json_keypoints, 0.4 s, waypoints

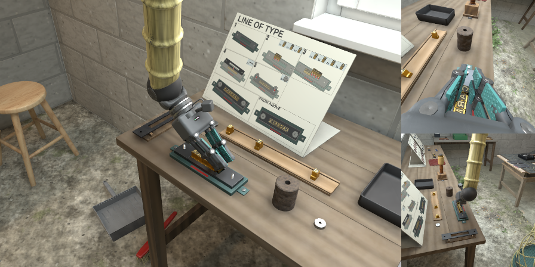R 700 -383 827, 3 -77 -64, -99 7 -13, 15. Base. Camera 150 -764 1416, 62 50 -61, 63 -77 0
{"arm": {"points": [696.0, -290.4, 903.2, 716.8, -383.8, 828.8, 682.3, -381.4, 824.3]}, "base": [0.0, 0.0, 0.000]}

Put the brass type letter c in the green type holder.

{"arm": {"points": [700.6, -289.5, 897.6, 709.8, -382.3, 821.4, 689.9, -380.9, 819.9]}}
